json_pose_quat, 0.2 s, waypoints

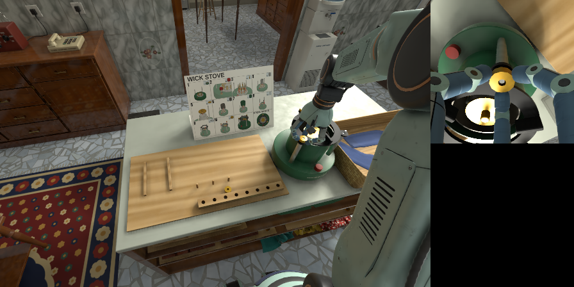R 424 -207 1029, 0 1 -100, 95 31 1, 25, tips 0 -21 145, 17 11 146, -18 10 145. Base. Head -12 50. Camera 47 194 1534, 63 -13 -77, -21 -98 0
{"arm": {"position": [0.424, -0.207, 1.029], "rotation": [0.002, -0.589, -0.808, -0.005], "gripper": 0.025, "thumb": [0.000, -0.021, 0.145], "index": [0.017, 0.011, 0.146], "middle": [-0.018, 0.010, 0.145]}, "base": [0.000, 0.000, 0.000], "head": [-0.211, 0.872]}

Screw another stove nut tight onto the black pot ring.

{"arm": {"rotation": [0.003, -0.364, -0.931, -0.005], "gripper": 0.023, "thumb": [0.000, -0.020, 0.145], "index": [0.015, 0.010, 0.145], "middle": [-0.017, 0.010, 0.145]}}
